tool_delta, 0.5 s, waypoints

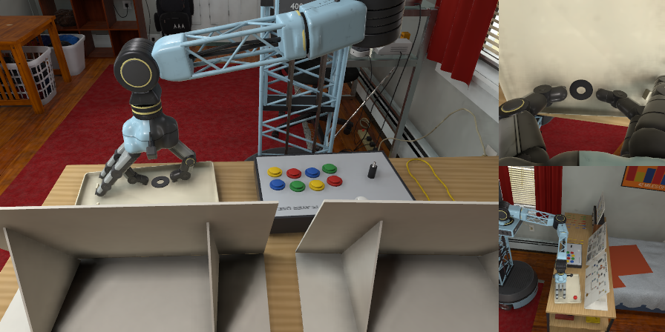R -207 529 665, 0 100 -1, -98 0 -18, 47, tips 0 -37 157, 30 124 157, 0 34 159, -30 125 157. Camera 537, 0 59 81, 100 0 0

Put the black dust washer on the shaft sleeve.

R500500502500500502484t500506500i500500500m500494500r500501500
